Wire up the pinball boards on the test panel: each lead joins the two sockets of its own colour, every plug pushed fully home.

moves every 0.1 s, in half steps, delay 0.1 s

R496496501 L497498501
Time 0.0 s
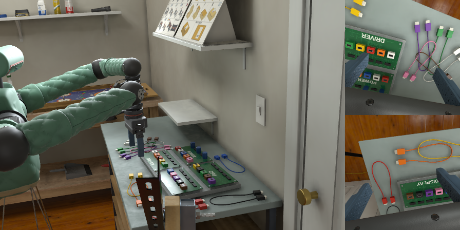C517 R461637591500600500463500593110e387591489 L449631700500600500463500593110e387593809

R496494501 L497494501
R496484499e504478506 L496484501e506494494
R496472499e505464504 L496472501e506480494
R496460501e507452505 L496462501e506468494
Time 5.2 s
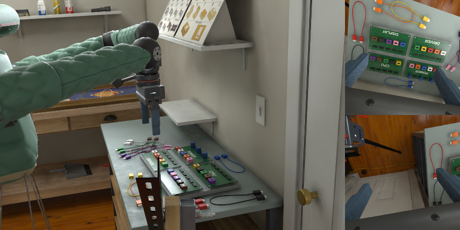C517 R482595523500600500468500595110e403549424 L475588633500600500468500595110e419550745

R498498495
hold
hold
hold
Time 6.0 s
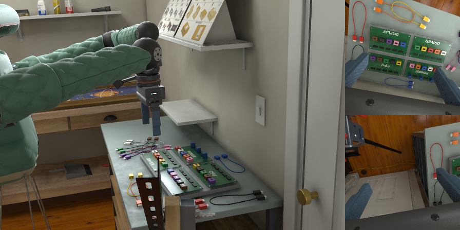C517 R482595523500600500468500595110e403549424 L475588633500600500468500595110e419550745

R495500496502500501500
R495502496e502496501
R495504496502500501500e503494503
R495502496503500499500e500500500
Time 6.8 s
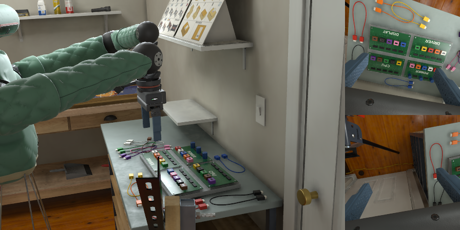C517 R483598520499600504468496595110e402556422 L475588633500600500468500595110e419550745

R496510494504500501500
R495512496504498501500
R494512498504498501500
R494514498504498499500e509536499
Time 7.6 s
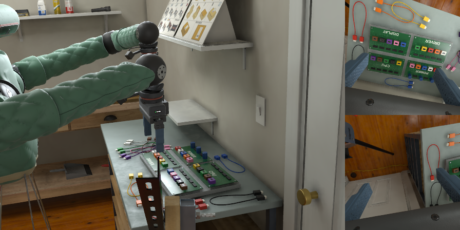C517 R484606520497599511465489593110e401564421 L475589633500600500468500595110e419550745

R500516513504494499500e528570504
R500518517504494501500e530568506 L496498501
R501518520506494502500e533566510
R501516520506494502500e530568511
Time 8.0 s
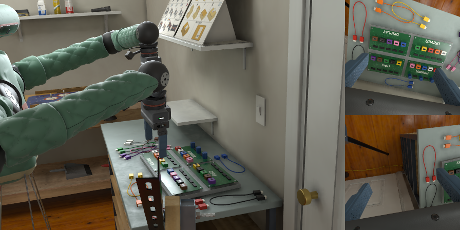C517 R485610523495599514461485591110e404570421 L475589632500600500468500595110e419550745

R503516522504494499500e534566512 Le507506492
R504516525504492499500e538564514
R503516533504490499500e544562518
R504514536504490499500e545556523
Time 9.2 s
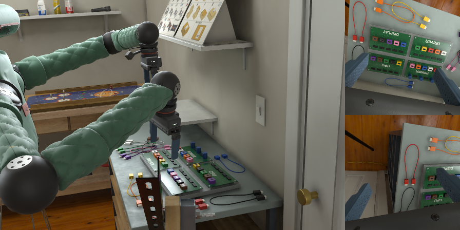C517 R489619545491598519442480579110e424590431 L475589632500600500468500595110e419550745

R503500546499488497500e549510535
R502498541497488497500e547508534
R501496543497486497500e547502534
R500496540497486497500e542498530
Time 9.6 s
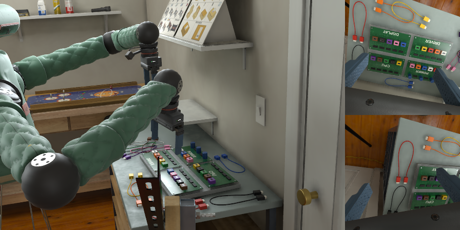C517 R491620555491598516433482572110e435591439 L476589633500600500468500595110e419550744

R500494540497488497500e544496533
R500492536497490497500e541494534
R500492536497488497500e538490531
R500492534498488495500e538486535
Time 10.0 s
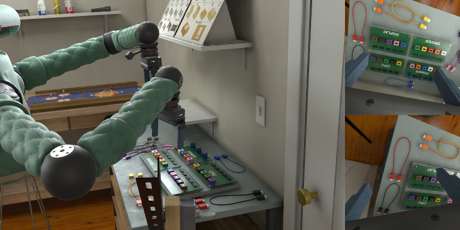C517 R492619563492599513427485566110e443588444 L476588632500600500468500595110e419550744

R500492534496490494500e537488533
R500490530495492496500e533486531
R501490528495490496500e530484528
R499492525495490496500e530484528
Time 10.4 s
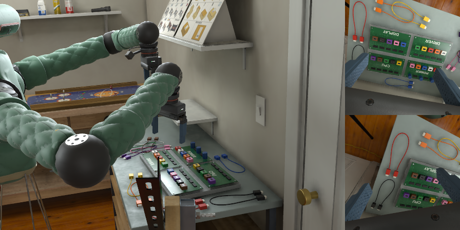C517 R493618570494599509421490561110e449584450 L476588633500600500468500595110e419549744

R498492525495492496500e528486527
R498488523495494496500e527486527
R500488519495494496500e523480523
R498494516495494496500e522488523
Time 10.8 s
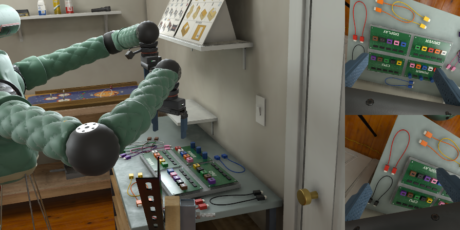C517 R493617574497600505418494557110e453580454 L475589632500600500468500595110e419550744

R498490516497494497500e520488522 Le506504494
R497492514497494497500e517490519
R498492510497496497500e515488518
R498492510496496499500e515492516
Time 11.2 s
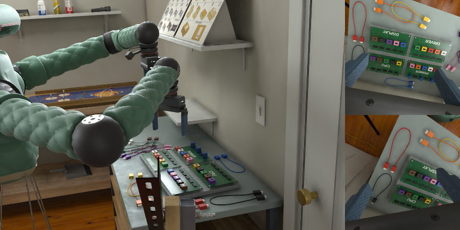C517 R493616577499600502416498554110e455577456 L475589632500600500468500595110e419550744

R498494510496498499500e514492516
R497496508499498497500
R496494505499498497500
hold
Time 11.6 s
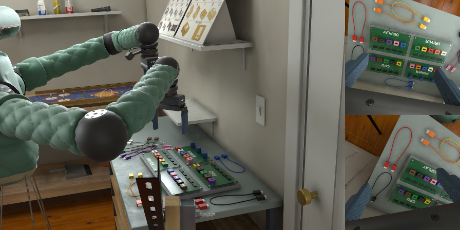C517 R494615579500600501415499552110e457575458 L475589633500600500468500595110e419551744

hold
R497496501
hold
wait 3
R495496502
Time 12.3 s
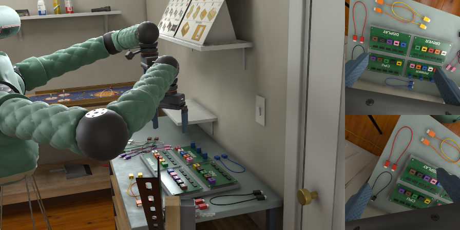C517 R494615579500600500414500552110e457574459 L475589632500600500468500595110e419550744

R493494502
hold
hold
R499498504500500500496
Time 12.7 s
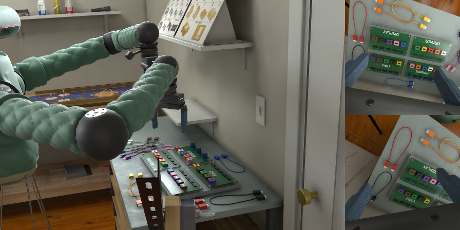C517 R493614579500600500414500552110e457574459 L475589632500600500468500595110e419550744

R511506506499504497500 L499500504500494500500
R526516509501508492486 L501506504497488501497
R549532518503516486500 L502512507496478501500
R568546523505522481476 L503516510494470500495
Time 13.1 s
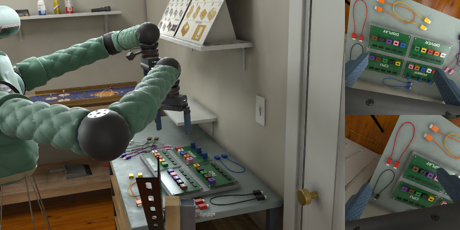C517 R500619581506600501418504557110e459576461 L476590633499600499459501591107e419552745

R580554525506524479500 L505518510493466502500
R583556523506526477482e523522530 L505520510494464504497
R585554524508526477500 L505518510495464502500
R585554524509526476490 L503518510493466502500
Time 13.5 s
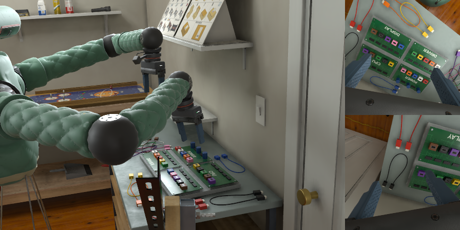C517 R519632586522598503432513572075e463580466 L478595635498600494436504576102e417555748

R583554523511526476500 L503520510492466504500
R584554526513524477489 L503520510494464504496
R587556525513524475500 L505520510494464504500e498514506
R587556525515524476489 L505520508494464504497
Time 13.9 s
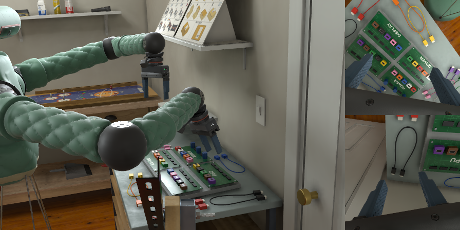C517 R536643590536593505447516583054e466586470 L479600637498599489419504559098e416557750

R587556525515524476500 L505518510494464506500
R587556525517524476491e525538547 L505518510494464506500
R584556526517524476500e523544549 L505520510494464506500
R582552525519522477496e520552550 L505520510495464507496
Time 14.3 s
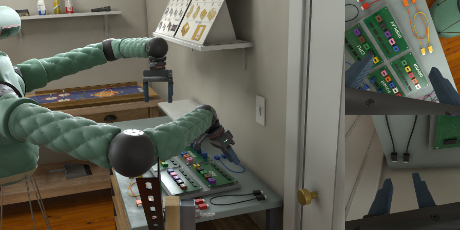C517 R557657596554584507468513594034e471595479 L482605639497599483405502531095e414560753

R577562523519522477500e520554552 L505520510495464509500
R567566520518520479500e516558550 L505520510495466509497
R551566516517516483500 L505518510495466507500
R536562511514512484500 L505518510495464509500
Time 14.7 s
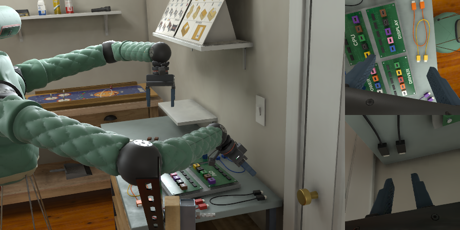C517 R572670600566575508483504598030e473603486 L483610641495598479400497508088e413562755

R519546507508506490500 L503520510495464509500
R506528502504502495500 L503520510495466509495
R498510499 L505518510494466511500
R497502501 L505520510494464511500
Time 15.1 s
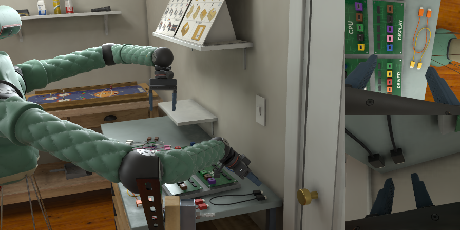C517 R576680601570571509487500599030e473611489 L485615643495596474402490481083e411565757

L505520510496466511500
L505520510496466511496
L507520511496466511500e503516499
L505520510496466511500e499512502
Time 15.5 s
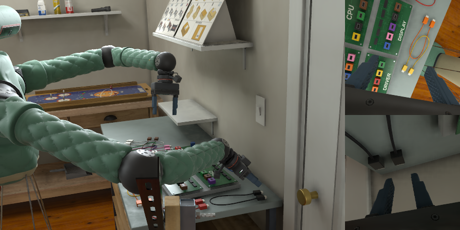C517 R576680601570570509487500599030e473612489 L487620645494595469412480457079e409569759

L505518510495466513500
L505518510495466513495
L505520510495466513500
L505518510495466513500
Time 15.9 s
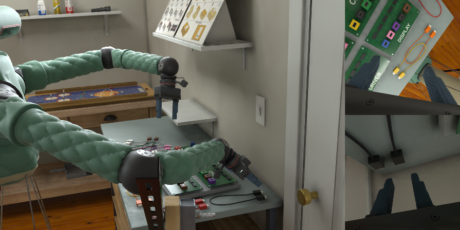C517 R576680601570570509487500599030e473612489 L489625647493593464431469434074e408571761

L505518510495466515500
L505520510496468516495
L505520510496468516500
L505518508496468516500
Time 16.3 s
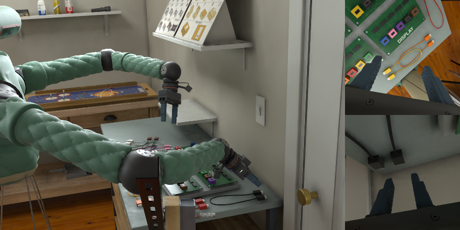C517 R576680601570570509487500599030e473612489 L490629649492591460451461422069e407574762

L505518510496468516500
L505520510496468516496
L507520511496468516500e506516496
Re507502517 L507520511496466518497e506514496
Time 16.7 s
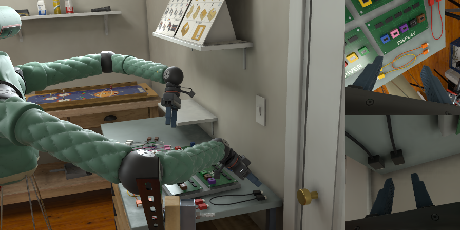C517 R576680601570570509487500599030e473611489 L493635651491588454481453414065e406577763

L504518512496468518500
L504520512498468518500
L505518510498470518500
L505520508498470518496
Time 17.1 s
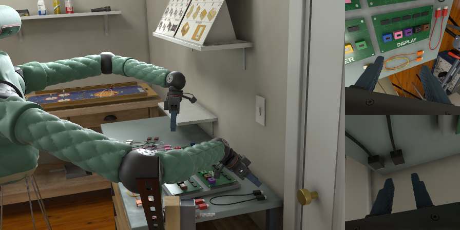C517 R576680601570570509487500599030e473611489 L494639653490586450505451413062e405578764

L505518510497470520500
L505518510495470519497
L505520510497470520500
L505520510497470520500
